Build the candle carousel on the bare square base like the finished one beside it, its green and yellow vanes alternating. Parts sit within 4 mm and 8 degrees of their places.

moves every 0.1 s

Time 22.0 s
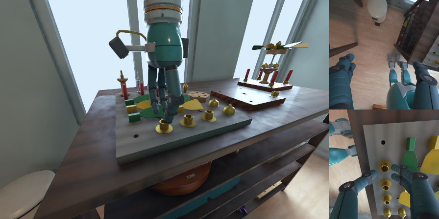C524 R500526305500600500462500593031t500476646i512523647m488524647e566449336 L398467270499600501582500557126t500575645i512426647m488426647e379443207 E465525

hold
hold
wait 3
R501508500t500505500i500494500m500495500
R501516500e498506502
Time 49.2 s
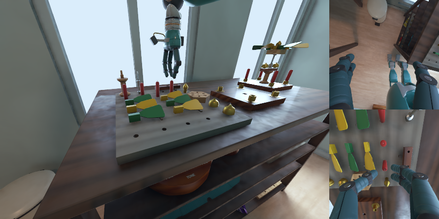C524 R508515372501600500462500593029t500477645i512523647m488523646e573451335 L398467270499600501582500557126t500575645i512426647m488426647e379443207 E465525

hold
hold
hold
R500500500499500500500
hold
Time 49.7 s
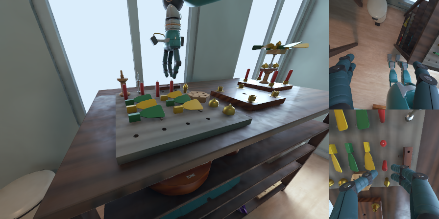C524 R508516372500600500462500593029t500477645i512523647m488523646e573451335 L397467270499600501582500557126t500575645i512426647m488426647e379443207 E465525

hold
hold
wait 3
R501507500t500505500i500494500m500495500
R502514500
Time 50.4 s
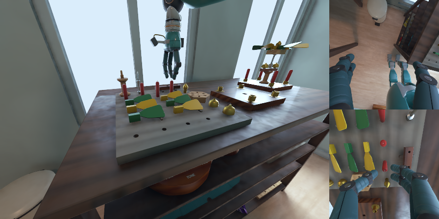C524 R508518372500600500462500593025t500478645i512521647m488521646e573452335 L397467270499600501582500557126t500575645i512426647m488426647e379443207 E465525

R502521500
R501522500t500505500i500494499m500495500
R500519499t500504500i500494500m500495500
R499512500t500504500m500495500
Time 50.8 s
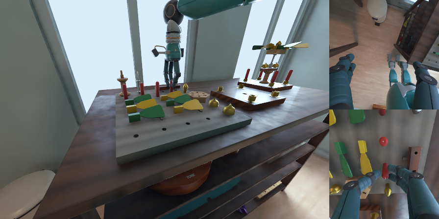C524 R509526371500600500462501593014t500484645i512514647m488515647e573455336 L397467270499600501582500557126t500575645i512426647m488426647e379443207 E465525

R500506500t500505500i500495500m500495500
Ri500494500m500495500
Rt500504500i500494500m500495500
Rt500499500i500497500m500498500
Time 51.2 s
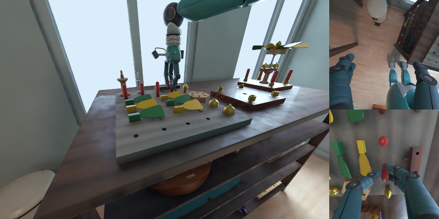C524 R509527372500600500462500593006t500487646i512510647m488511647e573456336 L397467270499600501582500557126t500575645i512426647m488426647e379443207 E465525

Rt500504498i500498498m500498498
Rt500509496i500495497m500495497
Rt500512495i500493496m500493497
hold
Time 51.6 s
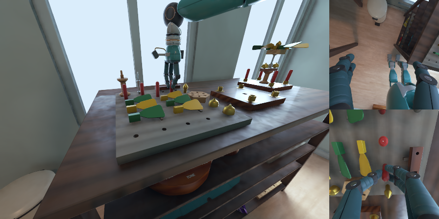C524 R509527372500600500462500593004t500489645i512509646m488511646e573456336 L397467270499600501582500557126t500575645i512426647m488426647e379443207 E465525

hold
R500492500i500493497m500493497
R502484499
R514477498
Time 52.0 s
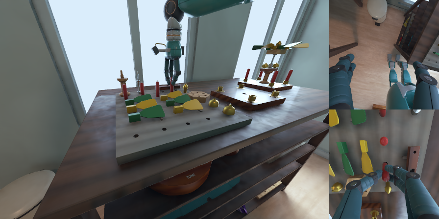C524 R510522371500600500462500592004t500489645i512509646m488510646e574454335 L397467270499600501582500557126t500575645i512426647m488426647e379443207 E465525

R530475497
R544479496
R551485495
R554491494
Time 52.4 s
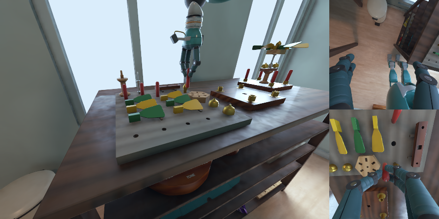C524 R529514369500600500462500593004t500489645i512509646m488510646e588449329 L397467270499600501582500557126t500575645i512426647m488426647e379443207 E465525

R555493494
R554494494
R554494494
R555494495
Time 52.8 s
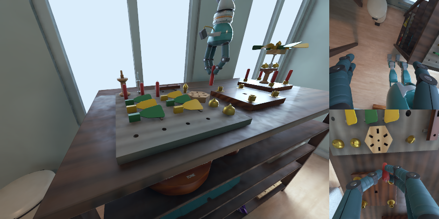C524 R553511367500600500462500593004t500489645i512509646m488510646e604445316 L397467270499600501582500557126t500575645i512426647m488426647e379443207 E465525

R555494495
R554494495
R554494494e521493470
R554494494e519495471
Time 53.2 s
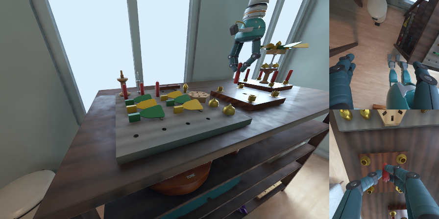C524 R577509364500600500462500593004t500489645i512509646m488510646e615441303 L397467270499600501582500557126t500575645i512426647m488426647e379443207 E465525

R554494495e516496473
R555495495
R555496494
R554499494
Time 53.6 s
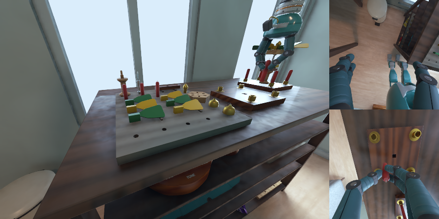C524 R601507362501600499462501593004t500489645i512509646m488510646e621439292 L397467270499600501582500557126t500575645i512426647m488426647e379443207 E465525

R550503495
R536510497
R520515498
R508512500
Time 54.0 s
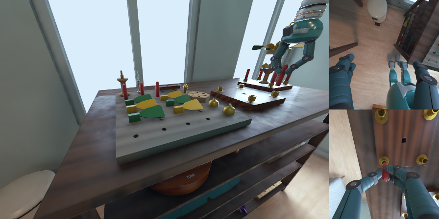C524 R614511360501600499462501593004t500489645i512509646m488510646e622438288 L397467270499600501582500557126t500575645i512426647m488426647e379443207 E465525

hold
hold
hold
hold
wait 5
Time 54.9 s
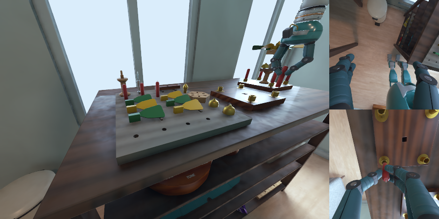C524 R614512360501600499462501593004t500489645i512509646m488510646e622438288 L397467270499600501582500557126t500575645i512426647m488426647e379443207 E465525

R500503498502500500500
R501506496504500499500
R501507496
R500507498501500500500
